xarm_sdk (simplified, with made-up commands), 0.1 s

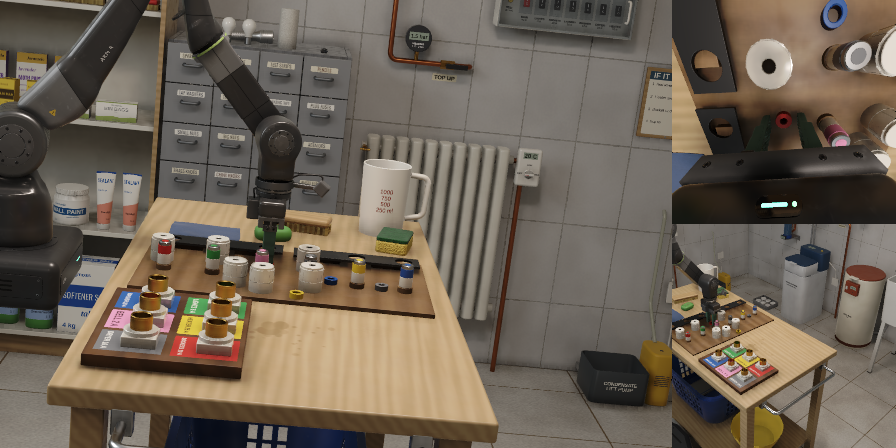R 521 10 874, 0 0 -100, 0 -100 0, 37. Base. Camera 502 -1957 1447, 7 97 -24, 99 -4 10
arm.set_servo_cartesian([521.2, 10.0, 874.4, -180.0, 0.1, 0.2])
arm.set_gripper_position(286)
base.move(0.0, 0.0, 0.0)

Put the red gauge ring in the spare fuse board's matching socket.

arm.set_servo_cartesian([521.4, 9.9, 874.5, -180.0, 0.1, 0.2])
arm.set_gripper_position(132)
